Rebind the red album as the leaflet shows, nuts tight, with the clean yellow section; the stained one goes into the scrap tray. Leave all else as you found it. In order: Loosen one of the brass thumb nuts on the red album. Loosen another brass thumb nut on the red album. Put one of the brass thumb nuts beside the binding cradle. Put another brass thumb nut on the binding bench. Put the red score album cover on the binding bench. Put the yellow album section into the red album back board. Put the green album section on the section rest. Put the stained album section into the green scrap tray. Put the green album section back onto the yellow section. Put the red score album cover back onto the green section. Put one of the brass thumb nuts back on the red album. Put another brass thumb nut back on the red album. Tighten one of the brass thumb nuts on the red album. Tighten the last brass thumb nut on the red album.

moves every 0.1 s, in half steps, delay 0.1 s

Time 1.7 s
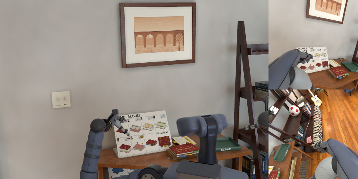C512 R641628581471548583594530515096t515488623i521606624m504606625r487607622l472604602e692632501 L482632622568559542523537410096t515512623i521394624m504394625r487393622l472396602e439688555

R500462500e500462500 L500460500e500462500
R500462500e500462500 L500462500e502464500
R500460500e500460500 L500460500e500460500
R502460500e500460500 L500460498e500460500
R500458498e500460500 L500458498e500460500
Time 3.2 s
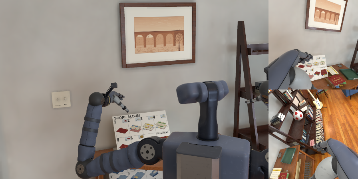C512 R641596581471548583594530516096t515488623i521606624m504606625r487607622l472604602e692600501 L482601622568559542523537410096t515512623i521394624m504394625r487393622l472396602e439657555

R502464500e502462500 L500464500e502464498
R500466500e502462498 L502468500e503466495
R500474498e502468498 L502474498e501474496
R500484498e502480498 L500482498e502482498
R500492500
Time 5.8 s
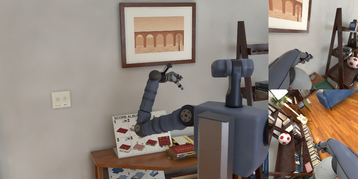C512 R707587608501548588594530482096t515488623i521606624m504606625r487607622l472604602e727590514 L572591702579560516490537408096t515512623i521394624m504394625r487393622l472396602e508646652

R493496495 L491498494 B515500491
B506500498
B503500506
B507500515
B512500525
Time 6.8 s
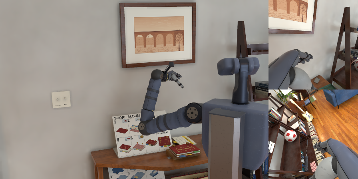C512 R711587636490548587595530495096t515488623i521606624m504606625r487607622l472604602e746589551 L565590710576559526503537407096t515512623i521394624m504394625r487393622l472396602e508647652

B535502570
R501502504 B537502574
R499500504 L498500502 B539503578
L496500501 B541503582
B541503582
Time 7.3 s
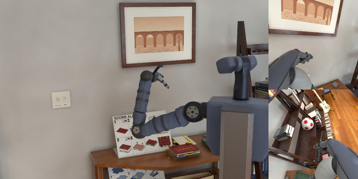C512 R701587674469548582594530518096t515488623i521606624m504606625r487607622l472604602e754589595 L541590711567560544525537411096t515512623i521394624m504394625r487393622l472396602e500647642

B541503582
B541503582
B540503580
B539503577
B537503573
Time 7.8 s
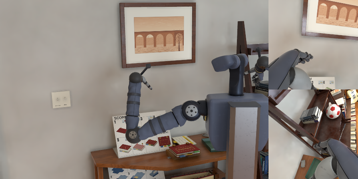C512 R671587720444548567583530548096t515488623i521606624m504606625r487607622l472604602e746589669 L508591701549559564553537424096t515512623i521394624m504394625r487393622l472396602e492647621

B534503567
B531502561
B529502553
B525502547
R502500498 L502500500 B520501540
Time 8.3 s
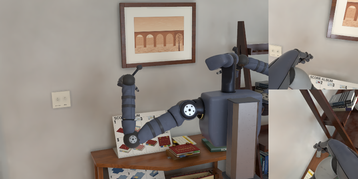C512 R644587743430548553570530565096t515488623i521606624m504606625r487607622l472604602e731589705 L488591690534559573569537438096t515512623i521394624m504394625r487393622l472396602e491647610

L502500500 B516501531
R505498495 B512501522
B507501514
L502498502
hold
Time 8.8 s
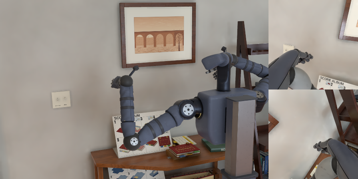C512 R629587753425548545562530572096t515488623i521606624m504606625r487607622l472604602e720589724 L480591683526559576575537446096t515512623i521394624m504394625r487393622l472396602e491647603

hold
L502500498
hold
hold
hold
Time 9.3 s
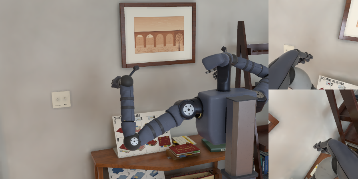C512 R629587753425548545562530572096t515488623i521606624m504606625r487607622l472604602e720590724 L481591683526559576575537446096t515512623i521394624m504394625r487393622l472396602e491647603

hold
B500500500
Lr500503501
Li501500500m501500500r500525500l501510505
Li502500500m502500500r501555484l504540505
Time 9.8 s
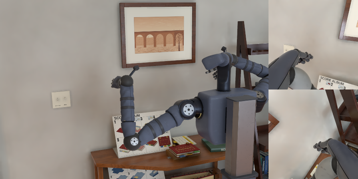C512 R629587753425548545562530572096t515488623i521606624m504606625r487607622l472604602e720590724 L481591683526559576575537446096t515512623i521394624m504394625r487401623l472398603e491647603

Li502500500r502558458l507562483
Lr502537446l506551456
Lr501512463l503523457
Lr501501485l500502475
Ll500499494
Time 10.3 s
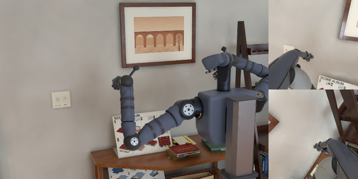C512 R629587753425548545562530572096t515488623i521606624m504606625r487607622l472604602e720590724 L481591683526559576575537446096t515512623i523394624m506394625r490460567l479462564e491647603

Lr500500499l501500498
Rr500498500 Lr500500499l501500498
Ri501500500m501500500r500475500l501490505
Ri502500500m502500500r501445484l504460505
Ri502500500r502442458l507438483
Rr502463446l506449456
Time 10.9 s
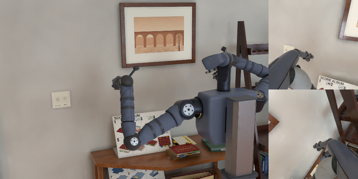C512 R629587753425548545562530572096t515488623i523605624m505606625r488563614l475576610e720590724 L481591683526559576575537446096t515512623i523394624m506394625r490460566l479461560e491647603

Rr501488463l503477457
Rr501499486l500498475
Rr500501497l500501494
R498502498498500500500t500505501i500492501m500495500r500500499l500501496 L500502500t500495501i500508501m500505500
R491512496494496501500t500512501i500485501m500488500r500500499 L499508504498502500500t500488501i500515501m500512500
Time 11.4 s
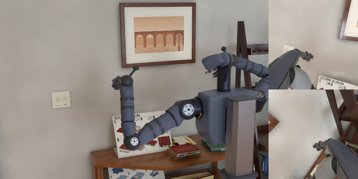C512 R629587752425548545562530572096t515489623i523603625m506605625r490540567l478539562e720589724 L481591683526559576575537446096t515511623i523397625m506395625r490460566l479461560e491647603

R482526491487490505500t500512501i501486501m500488500 L496516509496504501500t500488501i501514500m500512500
R468544482473484509500t500513500i501489500m500488500 L493528516494508501500t500487500i501511500m500512500
R456560472462478513500t500512500i500489500m500488500 L492538522491512504500t500488500i500512500m500512500
R448566463454476517500t500513500i500489500m500488500 L491548526489514504500t500487500i500513500m500512500
R448566453451476519500t500513500i500489500m500488500 L491552528489514504500t500487500i500512500m500512500
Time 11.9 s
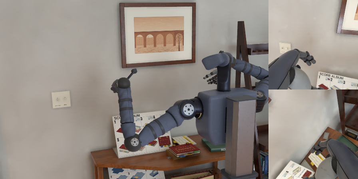C512 R619600745415549519547555569058t515510624i524581626m506585625r490540566l478539560e719596727 L479600687531565569569535437058t515490624i524420625m506416625r490460566l479461560e492649603

R451558446447476520500t500511500i500495500m501489500 L495554529491516504500t500489500i500505500m500511500
R457548443445478522500t500503500i500495500m501495500 L500552531491518504500t500497500i500503500m500505500
R461536442445482522500t500502500m500496500 L502552532491518504500t500498500m500504500
R465528443445484522500t500502499i500497499e503534504 L504552532491518506500t500498500i500503500l500500499
R467520445443486523500t501513497i499493498m500493498r500500498l501500498 L506552533491520506500t501487498i499507499m500507498r500499498l500500498
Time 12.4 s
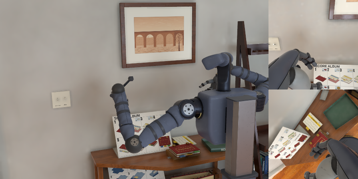C512 R607611729406530482521590538040t515519624i524573625m506574625r490540566l478539560e718606730 L479615695538573557556531423040t515481624i524427625m506426625r490460566l479461560e493650603

R472510448441490523500t500503500i500498500m500498500r500500499l501500500 L508550533493520505500t500496499i500502499m500502499r500499500l500500499
R475502454441494523500t500509499i500496500m500495499r500500498l501500498 L512550532495520505500t500502500i500498500m500499500r500500501
R478496459443496523500t499494502i500504501m500503501r500500501l500500501 L516550534495520505500t499506501e496490499
R482490467443496521500 L519548535495522505500e492486501
R485484472441498521500 L521546535495522507500
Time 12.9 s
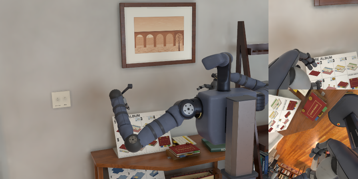C512 R600610716405496470500599485034t515523624i523572625m506572625r490540566l479539559e718617731 L483629704545578544538528412037t515479624i524427625m506427625r490460566l479461559e492648603

R487480482441502519500 L521544535495522507500
R488480490442504519500 L525546534495524507500
R492480499442504519500 L527544534497524507500
R493480507442506517500 L529542533499524506500
R495480515442508515500 L531542533499524506500
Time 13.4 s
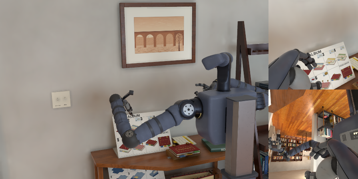C512 R597603715407466485483575436038t515520625i523573625m506573625r490540566l479539560e719628729 L490641713548582530515526405037t515480624i524427625m506427625r490460566l479461559e489644607

R496484521441508513500 L533542533499524508500
R497490529441510511500 L535540534499524508500
R498494535441512511500 L537538534499524506500
R500500543441512509500 L538536532501524508500
R501506547440512507500 L540536529501526508500
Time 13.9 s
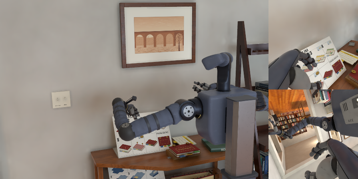C512 R596600723411457514470532410038t515520625i523573625m506573625r490540566l479539560e719637726 L499652721548586519492525404037t515480624i524427625m506427625r490460566l479461559e485637612

R501512549440514507500 L540536529501526508500
R503522550442514505500 L542534531503526508500
R504530554442514503500 L546534530503528508500
R504536556441516501500 L546532528503528508500
R506544556441516501500 L548532526504528509500
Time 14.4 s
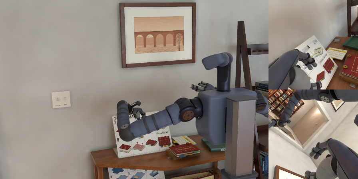C512 R597608741417474550457473414038t515520625i523573625m506573625r490540566l479539560e720649719 L512662729545589508463526411037t515480624i524427625m506427625r490460566l479461559e485645629

R506552554441516499500 L548532526504528509500
R506562552442516496500 L549532523504530509500
R505570550442516496500 L549530523504530509500
R504576546442518496500 L551530521506530509500
R504580542442518494500 L551528521506530509500
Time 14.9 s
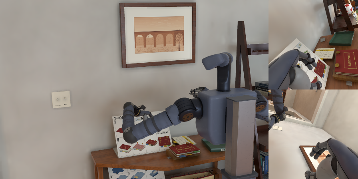C512 R599627756426509567445435448038t515520625i523573625m506573625r490540566l479539560e721657713 L525671736537593500437525426037t515480624i524427625m506427625r490460566l479461559e490654644

R505586536442518493500 L548528519506530509500
R504592530441518491500 L548526518506530509500
R504596524443518490500 L549526513506530509500
R503600518443518490500 L547526514506530509500
R504602509443518490500 L545526512508530509500
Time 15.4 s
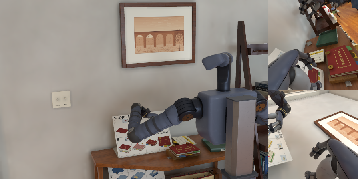C512 R600654763440551561435424499038t515520625i523573625m506573625r490540566l479539560e719663709 L538679740528596495417522449037t515480624i524427625m506427625r490460566l479461559e497658657

R503602504443520488500 L545524510508530509500
R500602498444520486500 L544524508506530509500
R499602492446522484500 L542524508506530509500
R496596489446524484500 L540524509508530509500
R493592485448526483500 L538524505506530509500
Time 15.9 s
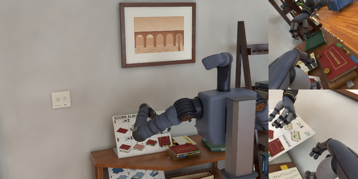C512 R601683762458584535431446548038t515520625i523573625m506573625r490540566l479539560e712671707 L549686743518598495404517476037t515480624i524427625m506427625r490460566l479461559e503661668

R488584482452530481500 L535522504506530509500
R485574483454536480500 L535524504506530509500
R479556486459540479500 L533524502506530509500
R473540489467544478500 L529522501506530509500
R468518490475550476500 L527522501506530509500
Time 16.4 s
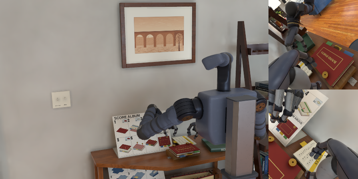C512 R597702756482598507449484585038t515520625i523573625m506573625r490540566l479539560e692682707 L558692743508600496401508505037t515480624i524427625m506427625r490460566l479461559e510661676

R464498490481554477500 L525522502506530509500
R467482488488552482500 L520522500506528509500
R475474484493546485500 L516518499505524507500
R483476487498534488500 L512512498503518506500
R488484492501520492500 L508506499501510504500
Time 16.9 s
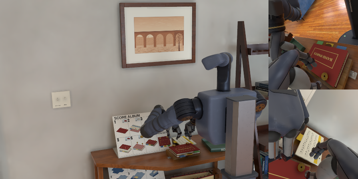C512 R590699752498600500489500599038t515520625i523573625m506573625r490540566l479539560e665684708 L563698744500600500404500529037t515480624i524427625m506427625r490460566l479461559e515661682

R495492497501510496500 L504502499500504502500
hold
L500500500
hold
R500504500t500503500 L500504500t500498500
R497520496500498500500t500502500i500498500m500498500 L497520496t501493499i500502500m500502500r500500499
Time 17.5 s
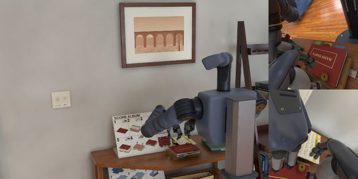C512 R590698752500600501494499600038t515520625i523573625m506573625r490540566l479539560e662684708 L563698744500600500405500531037t515480624i524427625m506427625r490460566l479461559e515660682

R495538495 L497538492500498500500t500499500i500499500m500499500
R495546495498498500500 L497548492t500493499i500503500m500503500e497512486
R497544494 L497546494t499502500i500501500m500501500
R500536498 L498534498
R500522500 L500522500
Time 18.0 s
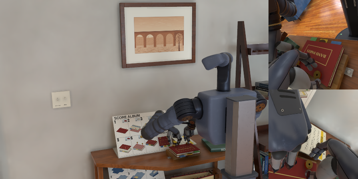C512 R588708751500600499492501600034t515522625i523571625m506571625r490540566l479539560e664686705 L562709742500600500405500530031t515475624i524429625m506429625r490460566l479461559e515663680

R500510500
hold
hold
Rt500502500i500499500m500499500 L500500500
Rt500506500i500495500m500495500 Lt500496500i500504500m500504500
Rt500506500
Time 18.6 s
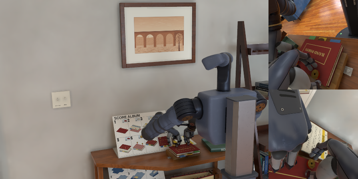C512 R588710751500600500492500600032t515523625i523571625m506571625r490540566l479539560e664687704 L562710742500600500405500530033t515477624i524429625m506429625r490460566l479461559e516664679

Rt500506500i500495500m500495500 Li500504500m501504500
R500500500500498500500t500506500i500495500m500495500 Lt500497500i500504500m501504500
Rt500505500i500495500m500495500 L500500500500498498500i500504500m500504500
Rt500501499i500495500m500499500 Lt500497500i500504500m500504500
Rt500506498i500498499m500498499 L500500500500498500500t500497500i500504500m500505500
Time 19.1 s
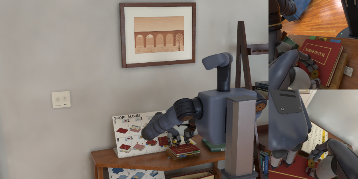C512 R588710751500600500491500600019t515530625i523563626m506564626r490540566l479539560e665687704 L562710742500600500404500529021t515472624i524436625m506435625r490460566l479461559e516664679

R500500500500498500500t501514496i499495498m500494497r500500498l500500498 Lt500497500i500505500m500499500
Rt502520494i499493497m499491496r500500497l501500497 L500500498500498500500i500502499m500502499
R500498500500492500500t501516495i499494498m499493497r500500497 L500500498500492500500t501489497i499504498m499506497r500500498l500499498
R500498500500468500500r500500497l501501497e534492516 L500500500500468500500t502484495i499506497m499509496r500500497l501500497
R500498500502442502500i499493498m500493498r500500497 L500500500500442500500t502487496i499505498m500507497r500500497l501499497
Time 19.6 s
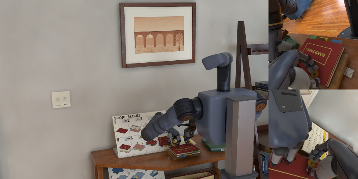C512 R588710751500600499480501598017t515531624i523563625m505564625r490540563l479540556e668686705 L562711742500600500402500518017t515470624i524439625m506437625r490460564l479461557e514665676

R500500500500418502500t501516495r500500497l500500498 L500500500500418500500i499506499m500507498r500500497l501499498
R500500500500406500500t501518495i499491498m500492497r500500497l500500498 L500500500500408500500r500500497l500500498
R500498500500436502500t501520493i499491497m500491496l500500498 L500498500502438500500t501487496m499508497r500500497l500500498
Ri498490497m500490496r500501497l500501498 Lt502485496i499507498m499509497r500500497l500500498
Rt500517494i498491497m500491496l500501498 L498500500500496500500t502487497i499506498r500499497l500499498
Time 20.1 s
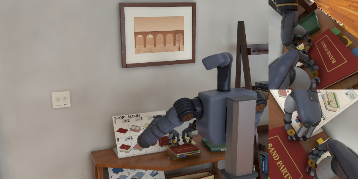C512 R589710751500600500430500572016t516532624i524563625m506563625r490540559l479540553e681681712 L563710742500600500407500462017t515470624i524439625m506436625r490460560l479460554e509670664

Rm500492497 Lt501488497i499505498m500508497l500499498
R498500500500500500500r500501499l500501499
R498500500500496500500t501517495i499492498 L498500500500496500500r499499498l500499499
R500498500500476500500t501516495i499493498m500493497r499502499 L498500500500478500500t501489497m500507497l500499499
R500500500500452500500e526470532 L500500500500454500500t501490497
R500500500500426498500t500515496m500493498 L500502500500426500500i499504499r500498499
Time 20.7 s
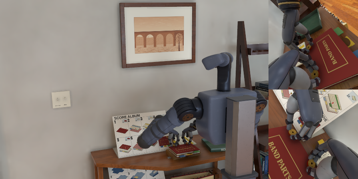C512 R588710751500600500422500562017t515531624i523563625m506563625r490542556l478542551e684678715 L562710742500600500413500451017t515470624i524439625m506436625r490458556l478458551e508671660

R500500500500408500500 L500502500500408500500t500491498m500506498
R500500500498400500500t500516495m500493497 L500500498500400500500
R500500500498398500500 L500500498500398500500t501489497i499505498m500507497e556552473
R500500500498398500500e454468535 L498502500500398500500t501488497i499506498m499509497
R500500500500398502500 L498502500500398500500t502488496i498507498
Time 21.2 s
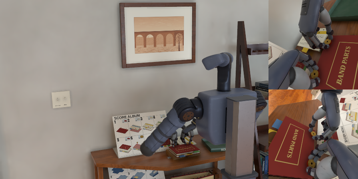C512 R589710751501600500401501489017t515531625i523562625m506563625r490543556l478542551e685667726 L563710742500600500473500404017t515469624i524438625m507436626r490457556l478458551e515680652

R498500498500398502500 L498500498498398502500t501488496
R498500498498404500500 L498500498498404502500
R498500498498438498500 L498502498500440502500
L497500496500478502500t499491497i499507498m500507497
L499500496t499488497
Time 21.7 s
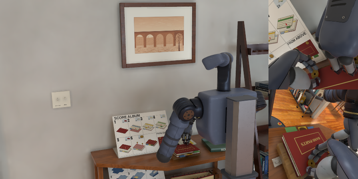C512 R589710751500600500441500419017t515531625i523563625m506563625r490543556l478542551e666659733 L563710743501600501554500416017t516470624i523438625m506437625r490457556l478458551e538690655

hold
L500500498500500500500
hold
hold
hold
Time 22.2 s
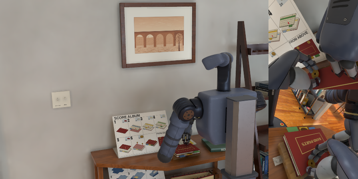C512 R589710751500600500442500419017t515531625i523563625m506563625r490543556l478542551e666659733 L563710742500600501555501417017t516469624i524437626m506437625r490457556l478458551e538691655

L500500498500500500500
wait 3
Rt499515496m500494498 Lt499489497
Rt500507498i500497499m500497499 L498500498498504500500t499495499i499504499m500504499
Rt500499500i500501500m500501500 L498502498498506500500t500501500i500499500m500499500
Rt500499500i500502500m500502500 L498502498498506500500t500502500i500498500m500498500
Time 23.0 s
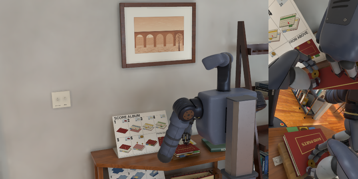C512 R589710751500600500442500419018t515530625i524563625m506563625r490543556l478542551e666659733 L563710743500600501555500416018t515470624i524437626m506437626r490457556l478458551e538691655

R498500498500508500500t500498500i500503500m500503500 L499502496498510500500t500502500i500497500m500497500
R500500498500542500500t500497500i500504500m500504500 L500500498500542500500t500503500i500497500m500496500
R500500498500576500500t500495499i500505500m500505500r500499502l500499502 L500500500500578500500t500504500i500495500m500495500r500502502l500501502
R502500500500594500500m500503500r500499504l501498503 L500498500500598500500r500501504l500501503
R502500500500602500500r501497505l501498506 L502498500500604500500r500502507l501503504
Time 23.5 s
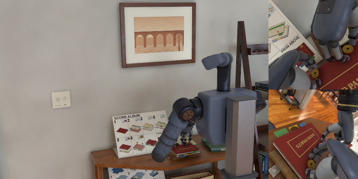C512 R588710751501600500411500455030t515524624i523569625m506569625r490542558l478541553e678664729 L562711742499600499508499400029t515475624i524431626m506430626r490458558l478459553e524686652

R500500500500604502500t499500500r500499506l500500504e554546451 L500498500500606498500l501501505
R500500500500604502500t500501500l500500503 L500498500500606498500r500500504
R500500500500606500500r500501503l500500502e510552445 L498498500501604496500r500500502l500500503
R500500500502606500500r500500502 L498498502501604496500r500500502
R500500500502606500500r500500502 L498498502500608498500l500500502
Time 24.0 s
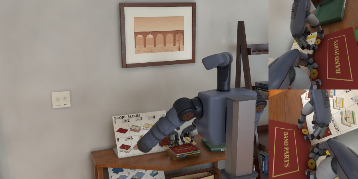C512 R588710751500600499409500541031t515524624i523569625m506569625r490541564l478540558e686674719 L562711742499600499428499431031t515475624i524430626m506430626r490459564l479461558e509673656

R500500502502608498500m501500500l501500501 L500498502500610498500r500500502
R500502500500610498500e421540458 L500498502500610498500i500501500r500501501
R500502500500610498500l500499501 L500498502500610498500
R500500500502580498500 L502496502500578498500
R500498498502534498500 L502496502500534498500
